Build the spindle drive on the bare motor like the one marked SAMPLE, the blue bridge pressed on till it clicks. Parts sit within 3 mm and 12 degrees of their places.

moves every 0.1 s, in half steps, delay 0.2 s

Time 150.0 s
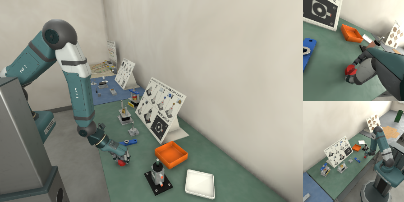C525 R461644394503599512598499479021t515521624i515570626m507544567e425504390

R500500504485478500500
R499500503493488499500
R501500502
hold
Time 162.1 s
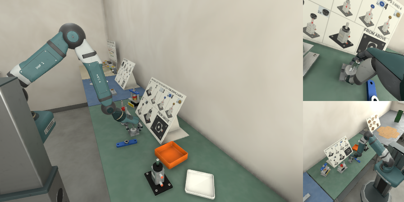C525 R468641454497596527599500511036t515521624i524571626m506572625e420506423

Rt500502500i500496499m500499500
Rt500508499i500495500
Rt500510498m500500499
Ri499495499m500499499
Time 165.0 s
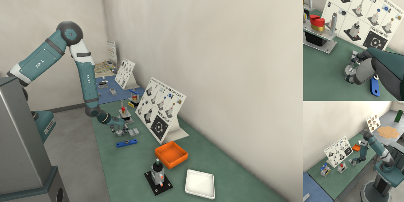C525 R447642451495597522597500523032t516521625i524568626m506568625e416504426

R497500508467446482500
R494502507468446479500
R494502505471446476500
R491502504474448472500
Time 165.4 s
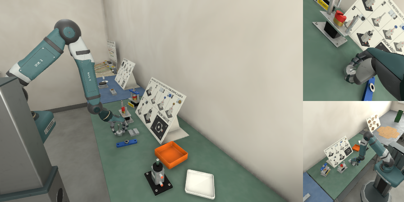C525 R447642452500600502586499551032t516521625i524568626m506568625e414502427

R491504504475448470500
R492504502479452468500
R492504502481458469500
R494504501486470475500
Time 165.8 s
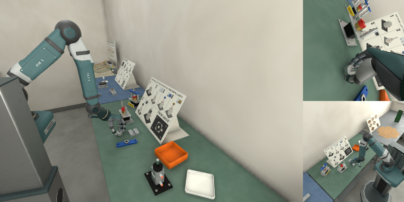C525 R447642452521597485561499579032t516521625i524568626m506569626e413503430

R496504500492480482500t500506499i500497500m500498499
R497502499498490490500t500502500i500499500m500499500
Rt500499500i500501500m500501500
R500500500500500500500t500497500i500503500m500503500
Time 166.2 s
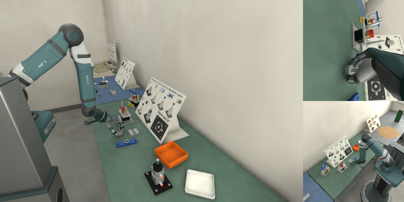C525 R446643452545587482536500593032t516521625i524568626m506569626e414506433

Rt500495500i500505500m500505500
Rt500494500i499509500m500508500
Rt500498500i499506500m500505500
hold
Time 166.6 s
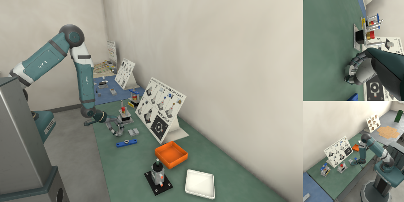C525 R446643452547587482535500594038t515519625i524571626m506572626e414507433

hold
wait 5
R503500501504510509500
R506498499509522520500
R510498498518540534500
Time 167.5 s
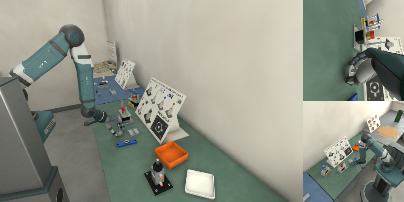C525 R446643452547587482535500594046t515516625i523577626m506577626e414507433

R510498498526558543500
R511496495535570543500
R510498493540576539500
R507498492541572532500
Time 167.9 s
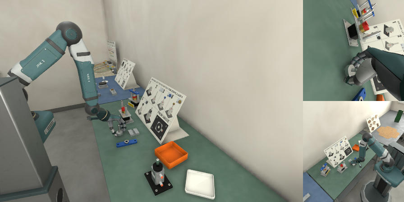C525 R447643452522596484559499581046t515516625i523577626m506577626e414504430

R505500491537562523500
R503500492528546513500
R502502495519530509500
hold
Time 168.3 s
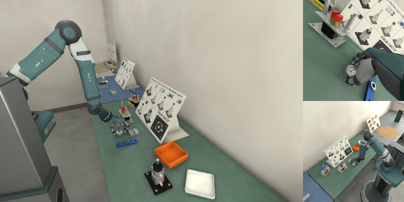C525 R447643451497600508591499542046t515516625i523577626m506577626e415503427

R501500497503504501500t500507500i500493500m500494500
hold
R500500500t500506500i500493500m500494500
Rt500500499i500493499m500494499
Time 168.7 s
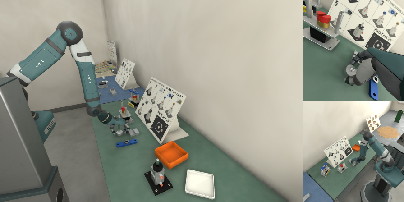C525 R447643451495598517596500529043t515518625i523576626m506576626e416504426

Ri500498499m500494499
Rt500503499i500497499m500499499
Rt500509499i500497499m500499499
Rt501513498i500496499m500498499
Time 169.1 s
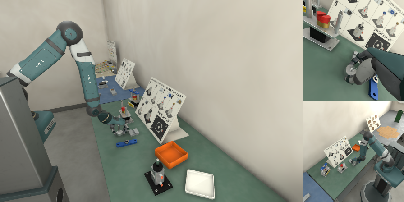C525 R447643451495598517596500529034t515520624i524569626m506569625e416504426

hold
Ri499495499m500496499
Ri499494499
hold
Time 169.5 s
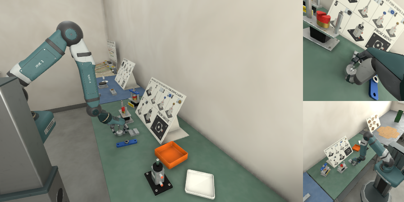C525 R447643451495598517596500529032t515522624i524569625m506569625e416504426

hold
R500478500
R500454500
R500424500t501511499
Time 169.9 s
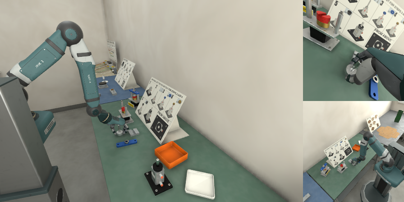C525 R447643451495598517596500529032t515523624i524569625m507569625e416504426

R499404503
R499396516497494499500
R499404536495484498500
R500422562490474498500
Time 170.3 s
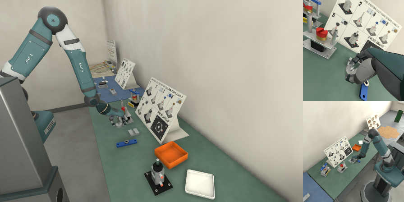C525 R447626452495598517596500529032t515523625i524569626m507569625e406492420

R502440585489466496500
R501458601488460492500
R499470611487458491500
R498474614487458491500
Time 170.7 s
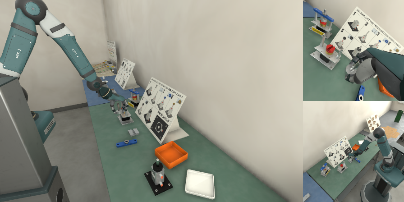C525 R448611465495599509588500548032t515523625i524569626m507570625e392483416

R497478612489460490500
R496492597491466491500
R494510578494472492500
R497532554495482494500
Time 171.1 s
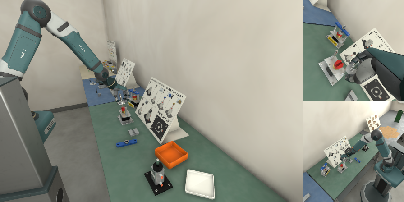C525 R448606487501600499570500571032t515523625i524569626m507570625e391485423

R498548534498488496500
R497550517
R496540506
R498522501
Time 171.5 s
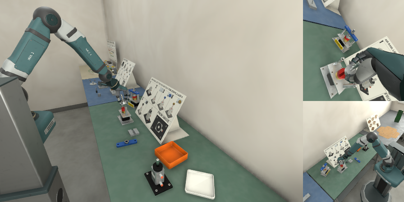C525 R448614496505600496561500579032t515523625i524569626m507570625e394491432

hold
Rt502511498
hold
hold
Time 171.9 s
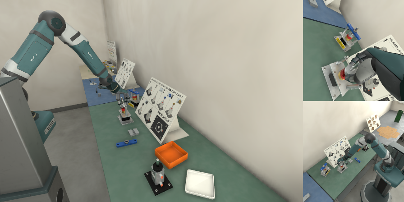C525 R448618497505600497561500579032t515523625i524569626m507569625e397494435

R499504498
R499510498
R499512498
R501510497
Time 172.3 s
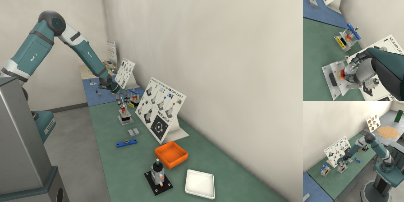C525 R448618496505600497561500579032t516523625i524569626m507569625e397494435

R503508497
R505506496500502500500
hold
R502502499
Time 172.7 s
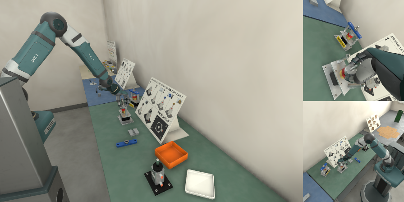C525 R448620496505600497561500579032t516523625i524569626m507569625e398495436

hold
hold
Rt500506499i499497500m500498500
Rt501500500i500499500m500499500
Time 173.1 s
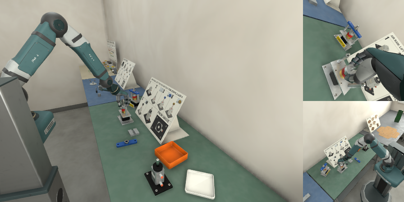C525 R449621496505600497561500579031t516523625i524569626m507569625e398495436

Rt500498500i500502500m500502500
Rt500496500i500504500m500504500
Rt500493500i500509500m500509500
Rt499494500i500507500m500506500
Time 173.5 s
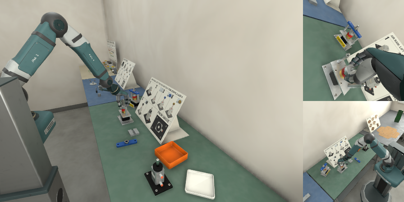C525 R449621496505600497561500579035t516521625i524570626m507571626e398495436

Rt499497499i500504499
hold
hold
Rt500501500
R500488500
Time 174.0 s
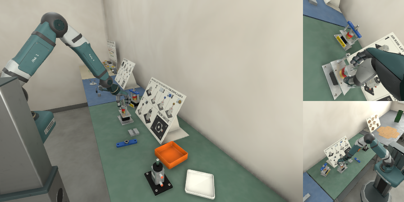C525 R449621496505600497561500579047t515516624i524578625m507577626e398495436

R500466500
R500438500
R499414498
R500414500
R500432500
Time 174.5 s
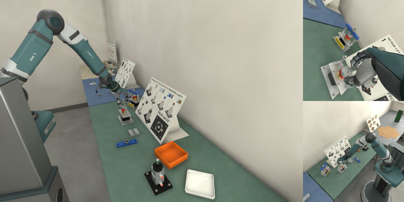C525 R449614496505600497561500579046t515516624i524578625m507577626e395492433

R500460500
hold
hold
hold
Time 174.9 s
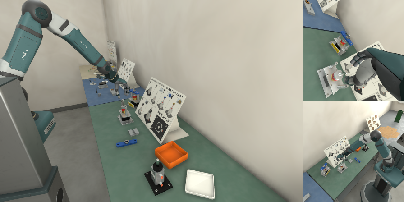C525 R449600496505600497561500579046t515516624i524578625m507577626e389485426

Rt499499500i499501501m500499499
Rt500493501i498508502m499490495
Rt500483501i495518501m498475479
Rt500476499i494522499m499469460
Rt500478498i494519497m501479461
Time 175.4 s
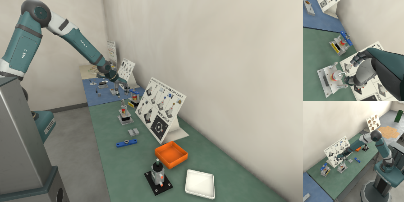C525 R449600496505600497561500579048t515515625i523580626m506575624e389485426

Ri496511497m501491474
Rm501499488
Rm500499494
Rm500500496
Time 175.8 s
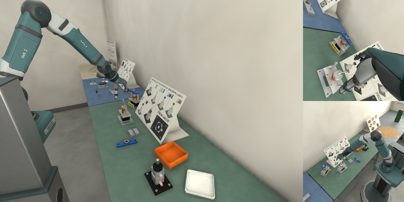C525 R449600496505600497561500579070t515489623i517604624m506544581e389485426

hold
hold
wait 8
R502506486502506504500t500514502i499484502
R505516467505516506500t500516502i499483502
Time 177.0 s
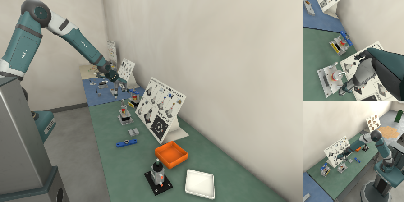C525 R449600496505600497561500579072t515488623i516606624m506544575e389485426

R508530441511530510500t500514501
R510540418515540513500t500502500i500498500m500500499
R510548403517548514500t500505500i500494500m500500497
R511552396520552515500t500499500i500499500m500499500
